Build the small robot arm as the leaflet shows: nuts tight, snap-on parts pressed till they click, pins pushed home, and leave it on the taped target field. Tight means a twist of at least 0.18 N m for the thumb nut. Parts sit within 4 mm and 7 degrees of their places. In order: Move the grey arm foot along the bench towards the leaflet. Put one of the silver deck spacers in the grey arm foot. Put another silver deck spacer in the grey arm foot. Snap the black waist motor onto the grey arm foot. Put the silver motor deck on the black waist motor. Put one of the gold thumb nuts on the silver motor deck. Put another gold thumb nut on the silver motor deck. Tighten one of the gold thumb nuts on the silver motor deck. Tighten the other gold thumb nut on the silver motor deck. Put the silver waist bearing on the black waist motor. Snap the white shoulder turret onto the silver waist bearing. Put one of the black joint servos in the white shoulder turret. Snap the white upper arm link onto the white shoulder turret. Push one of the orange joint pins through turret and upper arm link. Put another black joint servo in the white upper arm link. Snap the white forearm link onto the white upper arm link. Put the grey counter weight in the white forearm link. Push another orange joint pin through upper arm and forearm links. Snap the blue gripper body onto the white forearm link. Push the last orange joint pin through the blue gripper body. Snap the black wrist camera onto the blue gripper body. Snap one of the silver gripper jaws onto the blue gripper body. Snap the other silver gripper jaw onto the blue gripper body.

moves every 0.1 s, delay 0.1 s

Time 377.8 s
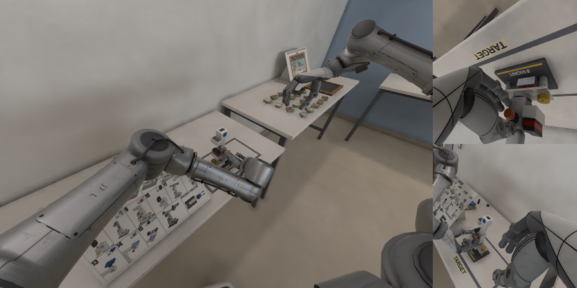C541 R575571391477596485407482531038t514523634i525578635m507577636r489543572e629537309 L513629378437505578453418467025t515470634i525429635m506428635r489457571e456569320

L503499494t501496500i500505500m500505500e503511497
Lt501497500i500505500m500505500e501509498
L498499500t500497500i500505500m500505500
L497499501t500497500i500505500m500505500
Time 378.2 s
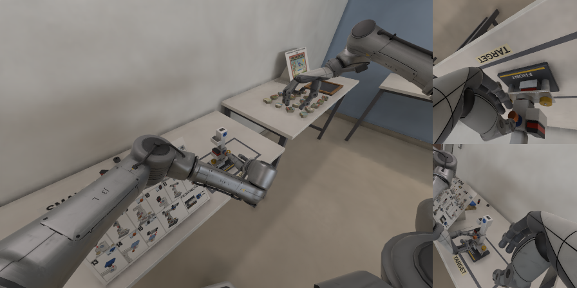C541 R575570391477596485407482531038t514523634i525578635m507577636r489543572e629537309 L515629376437505578453418467014t516465634i525435635m506434635r489457571e456573319

L496499503t501497500i500505500m500505500
L495499504t501497500i500505500m500505500
L494499504t501496500i500505500m500505500
L494499504i500505500m500501500
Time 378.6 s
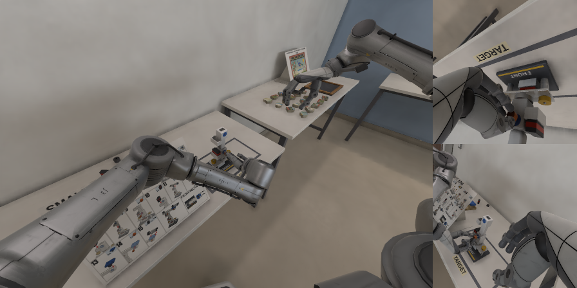C541 R575570391477596485407482531038t514523634i525578635m507577636r489543572e629537309 L514629378437505578453418467005t517462634i526441636m506441636r489457571e455574319

L495499503t501496500
L495499503t501496500
Lt501496500
Lt501496500
